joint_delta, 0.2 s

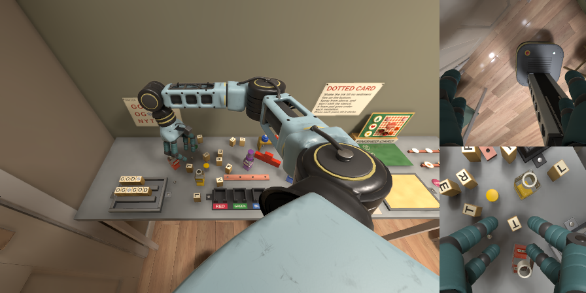R joints 76 43 -82 86 90 -104 -60, 459 -233 114, -31 -7 -95, -23 97 1, 32, tips 19 -24 131, 19 24 131, -19 24 131, -19 -24 131. L joints 148 82 -117 141 119 -103 151, 282 259 297, 0 0 -100, 0 -100 0, 112, tips 19 66 131, 19 -66 131, -19 -66 131, -19 66 131. Torso joints 700. Base. Head -46 50. Camera 107 -54 596, 45 -46 -77, -71 -70 0

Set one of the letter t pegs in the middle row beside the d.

R466591492472538505524499t500500500i500500500m500500499r500500500 L499499500500499500500500 B500500500
